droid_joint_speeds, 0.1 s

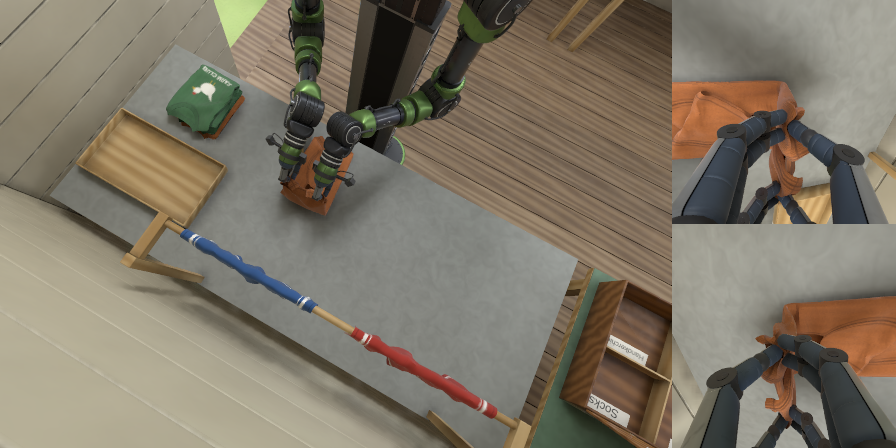R joints -31 -7 118 -27 -62 -149, 482 -51 145, 25 0 -97, -97 -3 -25, 0, tips 0 -10 144, 12 2 146, -12 3 145. L joints -30 -8 119 -29 -64 -146, 478 64 146, 24 1 -97, 97 3 24, 0, tips 0 13 145, 12 -5 147, -12 -4 146. Torso joints 716. Base. Camera 783 235 1157, -23 -8 -97, -50 86 5

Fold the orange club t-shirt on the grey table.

[-0.39, -0.43, 0.26, -0.54, 0.07, 0.53, 1.00, 0.000, 0.000, 0.000, 0.000, 0.000, 0.000, 0.000, 0.000, 0.000, -0.48, -0.44, 0.23, -0.60, 0.09, 0.63, 1.00, 0.000, 0.000, 0.000, 0.000, 0.000, 0.000, 0.000, 0.000, 0.000, 0.000, 0.000, 0.000, 0.00]
